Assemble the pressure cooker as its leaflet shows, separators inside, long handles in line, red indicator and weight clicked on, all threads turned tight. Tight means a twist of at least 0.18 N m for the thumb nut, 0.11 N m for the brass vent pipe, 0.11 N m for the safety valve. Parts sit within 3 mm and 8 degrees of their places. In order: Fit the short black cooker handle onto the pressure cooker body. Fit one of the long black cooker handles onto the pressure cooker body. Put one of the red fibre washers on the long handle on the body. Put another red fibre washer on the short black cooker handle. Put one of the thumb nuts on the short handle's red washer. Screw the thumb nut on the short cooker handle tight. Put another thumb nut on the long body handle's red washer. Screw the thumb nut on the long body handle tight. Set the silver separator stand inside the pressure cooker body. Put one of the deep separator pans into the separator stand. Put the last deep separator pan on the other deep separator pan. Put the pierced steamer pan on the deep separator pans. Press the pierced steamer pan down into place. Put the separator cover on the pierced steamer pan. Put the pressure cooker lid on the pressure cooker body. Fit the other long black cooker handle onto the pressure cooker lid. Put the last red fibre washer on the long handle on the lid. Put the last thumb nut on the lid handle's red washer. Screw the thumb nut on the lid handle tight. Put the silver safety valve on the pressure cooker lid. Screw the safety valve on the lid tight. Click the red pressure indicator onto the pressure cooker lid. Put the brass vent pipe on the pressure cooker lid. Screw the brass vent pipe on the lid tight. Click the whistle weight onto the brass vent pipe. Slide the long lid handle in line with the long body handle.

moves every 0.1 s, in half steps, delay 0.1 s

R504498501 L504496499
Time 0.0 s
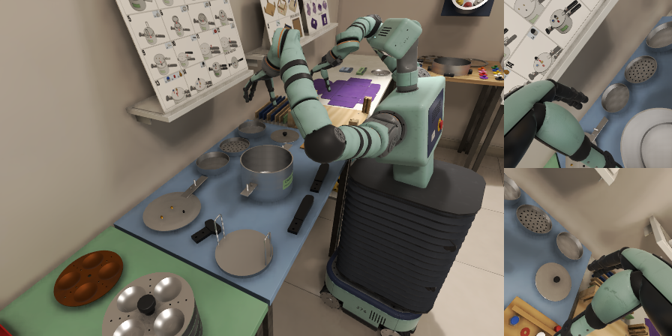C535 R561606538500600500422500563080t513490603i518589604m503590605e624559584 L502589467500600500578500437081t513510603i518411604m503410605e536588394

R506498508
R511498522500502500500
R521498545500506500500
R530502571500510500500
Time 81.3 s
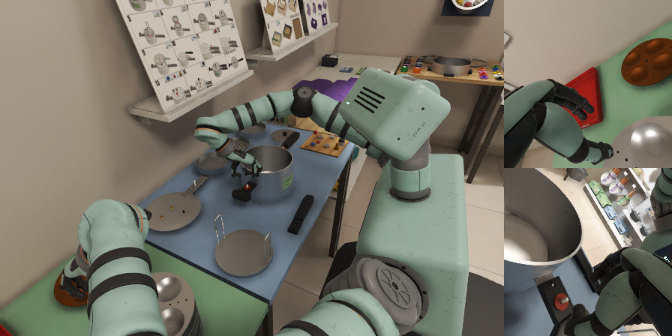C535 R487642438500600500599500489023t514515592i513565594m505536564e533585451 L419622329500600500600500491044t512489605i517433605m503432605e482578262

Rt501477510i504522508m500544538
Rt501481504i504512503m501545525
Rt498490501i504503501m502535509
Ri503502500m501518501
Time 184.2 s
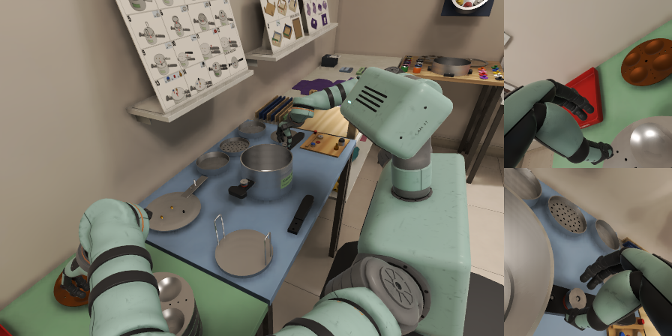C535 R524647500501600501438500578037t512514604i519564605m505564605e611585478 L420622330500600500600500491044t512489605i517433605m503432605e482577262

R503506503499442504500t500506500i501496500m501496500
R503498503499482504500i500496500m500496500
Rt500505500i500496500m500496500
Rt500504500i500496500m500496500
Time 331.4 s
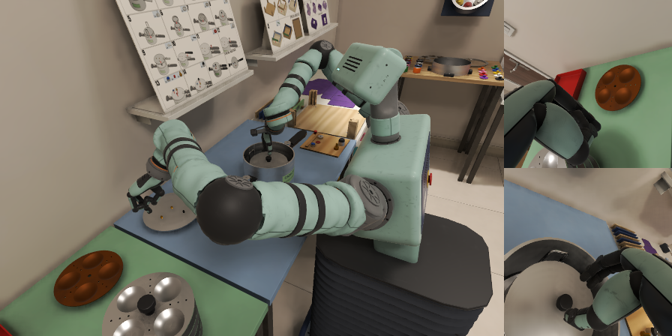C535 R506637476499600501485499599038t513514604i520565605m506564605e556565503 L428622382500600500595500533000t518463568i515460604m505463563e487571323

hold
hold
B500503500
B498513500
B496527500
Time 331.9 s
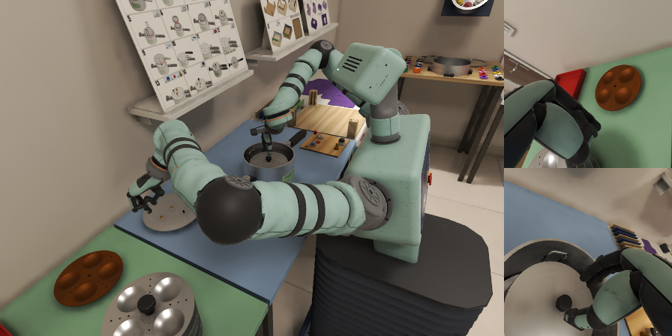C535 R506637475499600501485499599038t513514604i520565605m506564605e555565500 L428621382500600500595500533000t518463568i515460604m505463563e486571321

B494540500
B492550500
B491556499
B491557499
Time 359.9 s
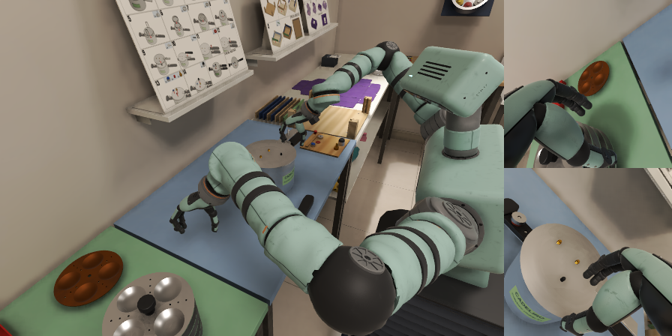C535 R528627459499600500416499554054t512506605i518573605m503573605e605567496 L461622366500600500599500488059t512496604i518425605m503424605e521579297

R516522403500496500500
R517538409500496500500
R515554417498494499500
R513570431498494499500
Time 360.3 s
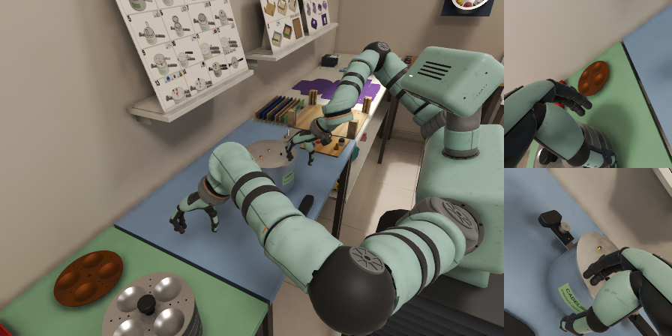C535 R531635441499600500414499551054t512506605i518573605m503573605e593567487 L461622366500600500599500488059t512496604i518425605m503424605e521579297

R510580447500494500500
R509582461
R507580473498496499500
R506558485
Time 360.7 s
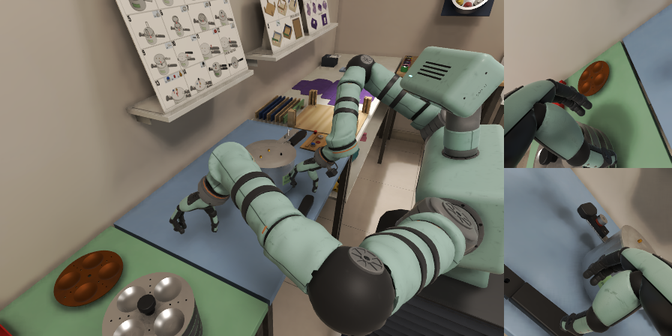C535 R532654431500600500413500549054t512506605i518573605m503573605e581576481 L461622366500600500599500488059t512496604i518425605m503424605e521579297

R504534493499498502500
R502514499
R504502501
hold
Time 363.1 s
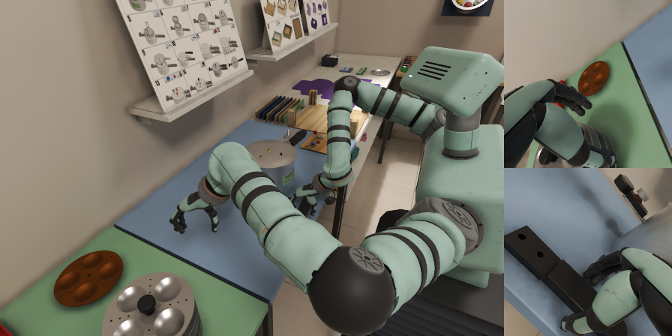C535 R532673430500600500411500546054t512506605i518573605m503573605e574588478 L461622366500600500599500488059t512496604i518425605m503424605e521579297

Rt500505500i500495500m500495500
hold
Rt500504500i500495500m500495500
Rt500504500i500495500m500495500
Rt500504500i500495500m500495500
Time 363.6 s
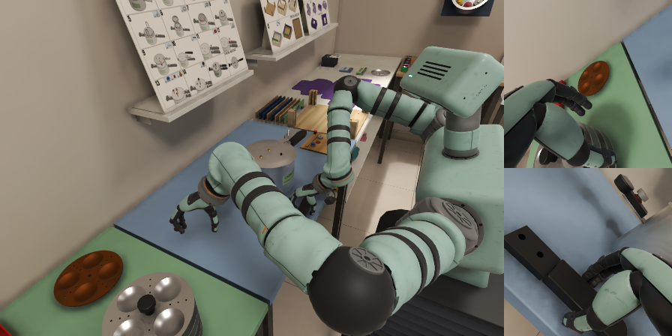C535 R532673430500600500411500546044t513511605i518567605m503567605e574588478 L461622366500600500599500488059t512496604i518425605m503424605e521579297

Rt500504500i500495500m500495500
Rt500504500i500495500m500495500
Rt500504500i500495500m500495500
Rt500505500i500494500m500495500
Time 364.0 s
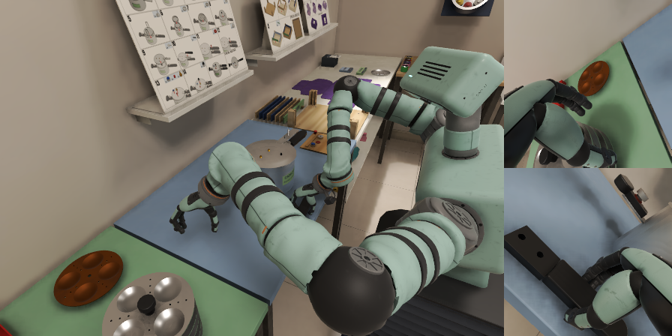C535 R532673430500600500411500546034t513515605i518561605m503561605e574588478 L461622366500600500599500488059t512496604i518425605m503424605e521579297

Rt500500499i500494500m500501500
Rt500504499i500498499m500499499
Rt501509499i500496499m500498499
Rt501514498i500495498m500496499
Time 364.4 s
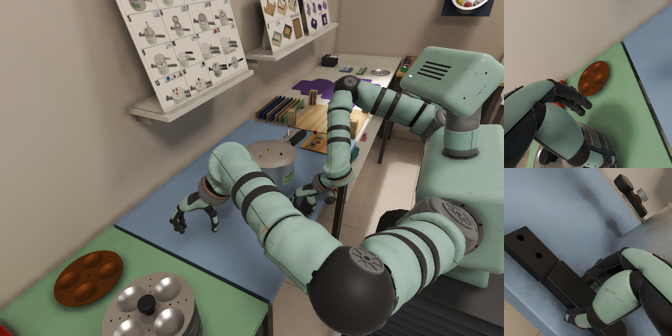C535 R532673430500600500411500546032t513514604i518559606m503560605e574588478 L461622366500600500599500488059t512496604i518425605m503424605e521579297

hold
R502490501i499493498m500495499
R502480501
R504470501
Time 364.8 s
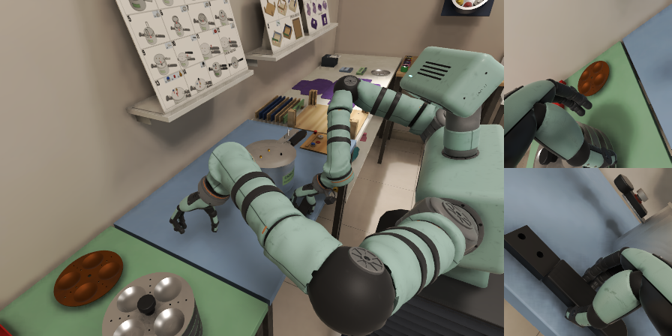C535 R532671430500600500411500546030t513516605i518559605m503560605e574587479 L461622366500600500599500488059t512496604i518425605m503424605e521579297

R504462501
R502458501
R502460501
R502474499
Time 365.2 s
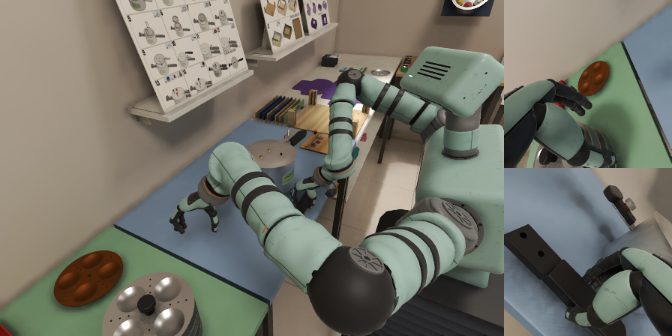C535 R532664431500600500411500546030t513516605i517559605m503560605e577581479 L461622366500600500599500488059t512496604i518425605m503424605e521579297

hold
hold
hold
R503482505
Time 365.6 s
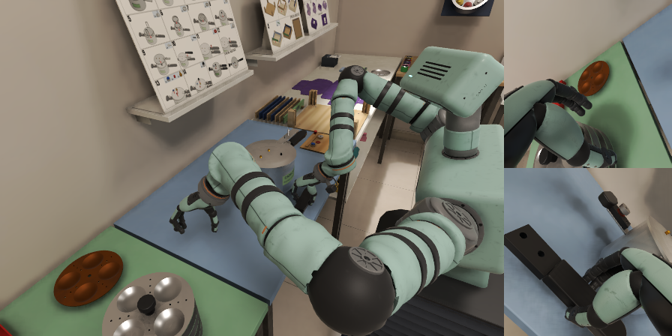C535 R532662431500600500411500546030t513516605i517559605m503560605e577580479 L461622366500600500599500488059t512496604i518425605m503424605e521579297

R504464509
R505440520500502500500
R506420531500504500500
R507414543500504500500
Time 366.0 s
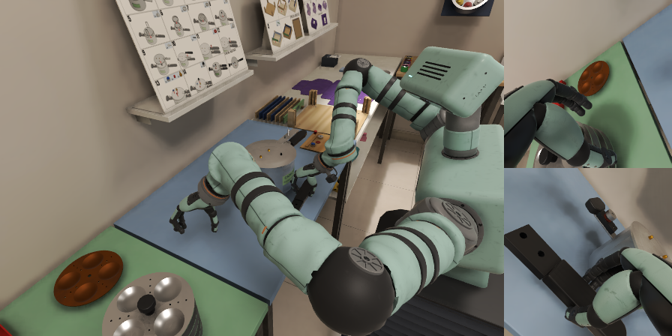C535 R532650435500600500412500548030t513516605i517559605m503560605e584573483 L461622366500600500599500488059t512496604i518425605m503424605e521579297

R505416555500504500500
R506424568
R508432577500504500500
R508444583t499512498
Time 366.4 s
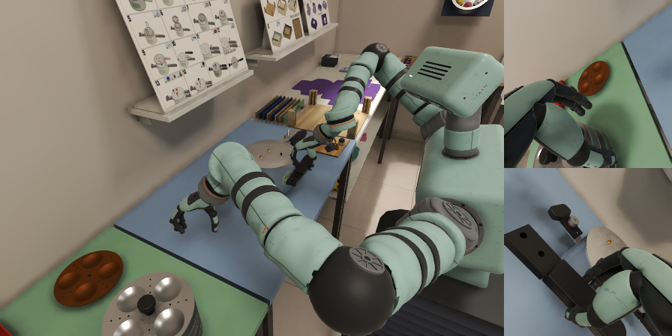C535 R533632452500600500414500550030t513516605i517559605m503560605e600566492 L461622366500600500599500488059t512496604i518425605m503424605e521579297

R509454589500504500500
R509464596500504500500
R510472598500504500500
R510480598502504501500
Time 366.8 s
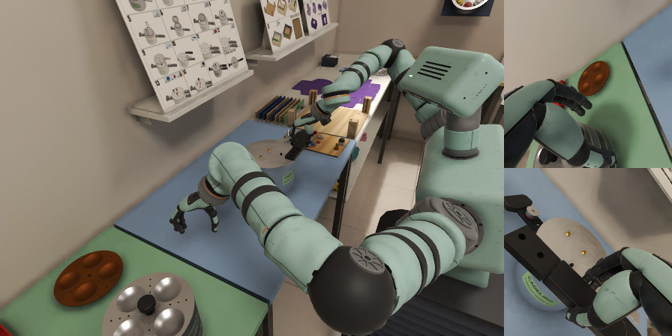C535 R535626470500600499415500552030t512516605i517559605m503560605e616568501 L461622366500600500599500488059t512496604i518425605m503424605e521579297

R510484600502504501500
R510490600500504500500
R508494600500504500500
R508496600502504501500
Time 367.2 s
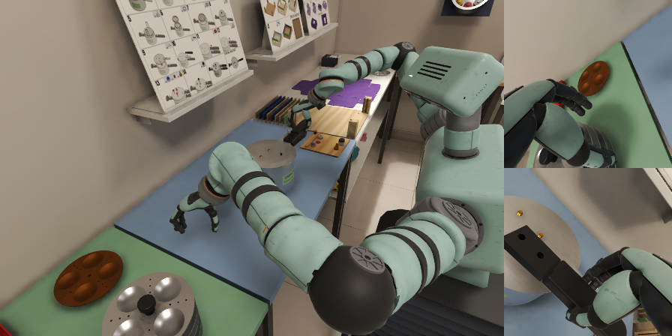C535 R536624493500600499416501555030t512516605i517559605m503560605e626572506 L461622366500600500599500488059t512496604i518425605m503424605e521579297

R510498598502504501500
R510498592
R509500581502504501500
R506498560
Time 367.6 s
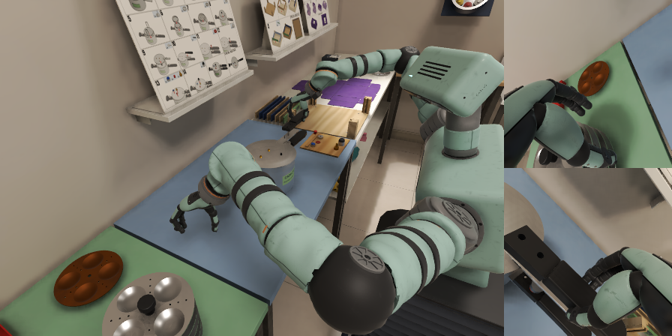C535 R538625513500600500418500557030t512516605i517559605m503560605e632576508 L461621366500600500599500488059t512496604i518425605m503424605e521579297

R503498534t502512498i500493499
R502496515
hold
hold
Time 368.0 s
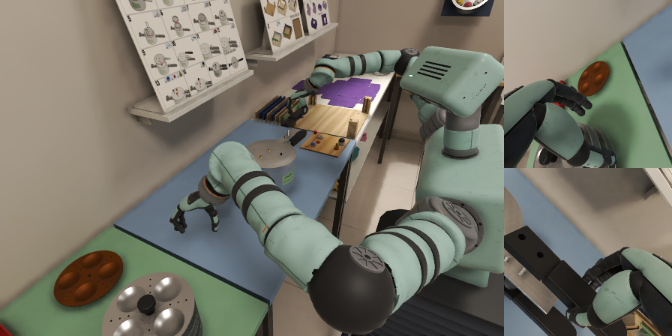C535 R538625518500600500418500557030t513516605i517559605m503560605e632577509 L461622366500600500599500488059t512496604i518425605m503424605e521579297

hold
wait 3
R501496496
hold
hold
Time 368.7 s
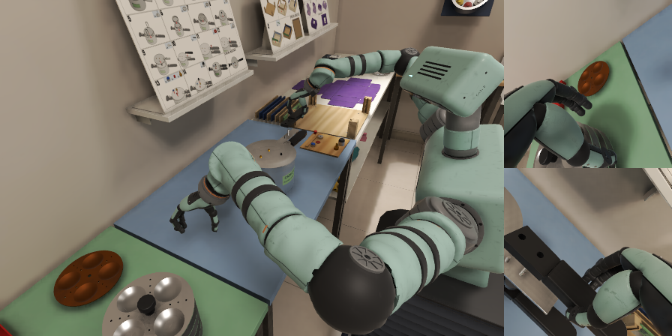C535 R538625518500600500418500557030t513516605i517559605m503560605e632577509 L461622366500600500599500488059t512496604i518425605m503424605e521579297

hold
R502508499500502500500
R502518499498504499500
R502522501
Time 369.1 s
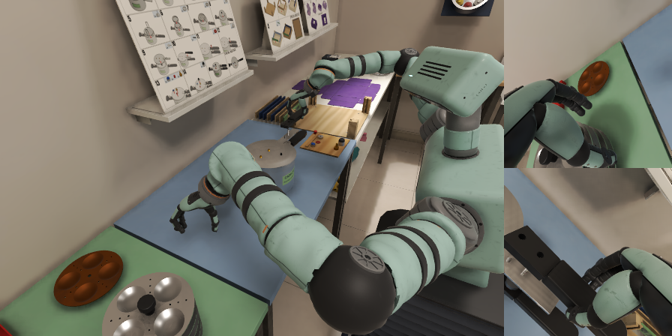C535 R538627518500600500419500558030t513516605i517559605m503560605e632577509 L461622366500600500599500488059t512496604i518425605m503424605e521579297

R502520501499502502500
R502514501
R500506500500502500500
hold
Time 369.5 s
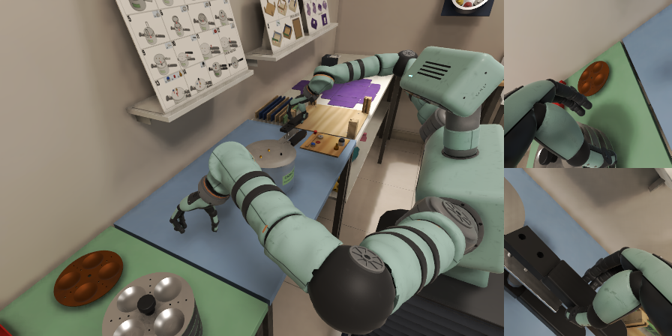C535 R537631518500600499420500560030t513516605i517559605m503560605e631579509 L461621366500600500599500488059t512496604i518425605m503424605e521579297

hold
R503496497
R505498495
hold
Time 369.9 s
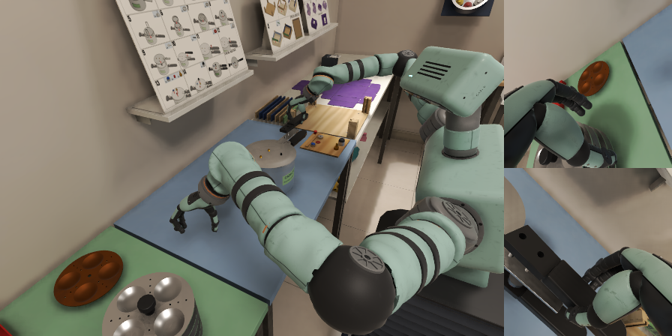C535 R537631518500600499420500560030t513516605i517559605m503560605e631579509 L461622366500600500599500488059t512496604i518425605m503424605e521579297

R504498499
R504498501
R503498503
R501498502
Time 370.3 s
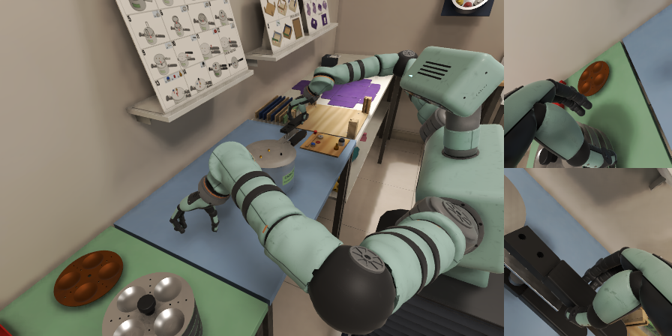C535 R538631518500600499420500560030t513516605i517559605m503560605e631579509 L461622366500600500599500488059t512496604i518425605m503424605e521579297

R500498500
R501500498
hold
hold
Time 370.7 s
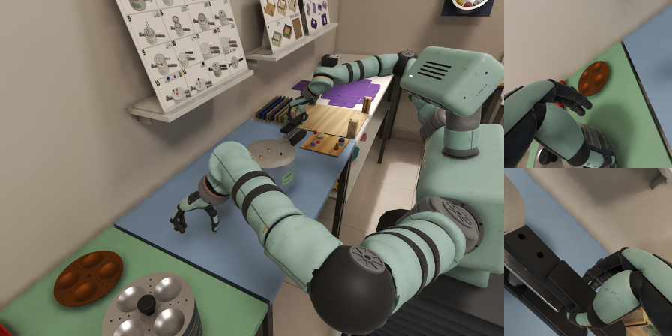C535 R538632518500600499420500560030t512516605i518559605m503560605e631579509 L461622366500600500599500488059t512496604i518425605m503424605e521579297

hold
R502504499
R502510499
R502512499e492496498
R502512499e492496498
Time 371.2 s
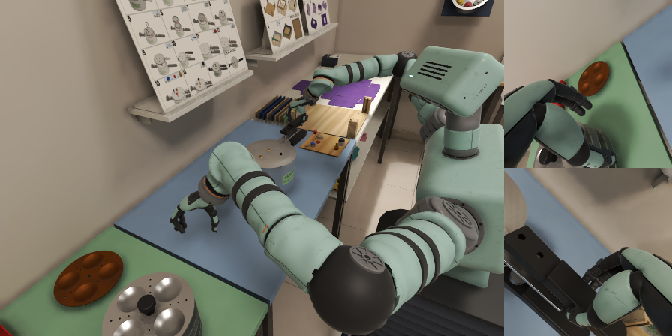C535 R538634518500600499420500560030t512516605i518559605m503560605e631579509 L461622366500600500599500488059t512496604i518425605m503424605e521579297

R502510499e493506502 Le500492506
R502510499
R502506501
R502504501t500509499i500495499m500496499
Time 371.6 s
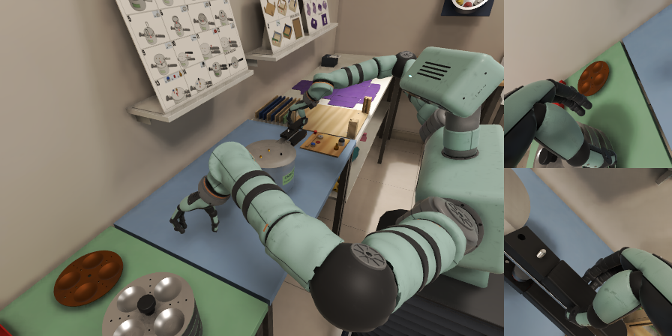C535 R538637518500600499420500560030t512516605i518559605m503560605e630580510 L461622366500600500599500488059t512496604i518425605m503424605e521578297

Rt500503500i500498500m500499500
R502500499t500499500i500501500m500501500
Rt500499500i500502500m500502500
Rt500498500i500502500m500502500
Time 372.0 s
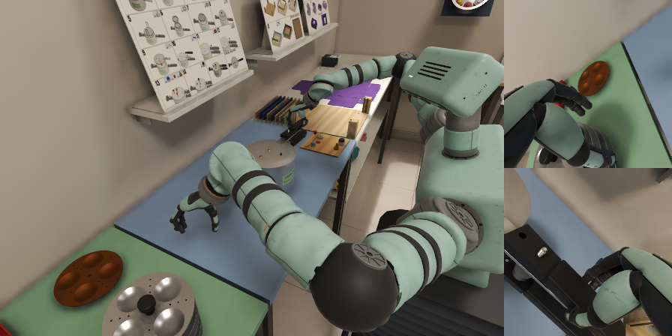C535 R538638518500600499420500560033t512515605i518560606m503561605e630580510 L461622366500600500599500488059t512496604i518425605m503424605e521578297

Rt500498500i500503500m500503500
Rt500495500i500507500m500506500
Rt500494500i500508500m500508500
Rt501496500
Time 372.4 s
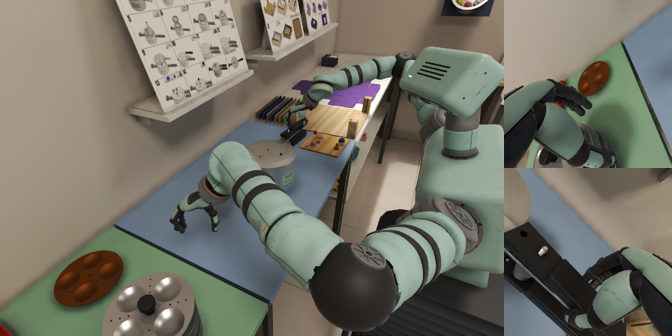C535 R538638518500600499420500560040t512512605i518565606m503565605e630580510 L461622366500600500599500488059t512496604i518425605m503424605e521578297

hold
hold
hold
R502496499
R502488499
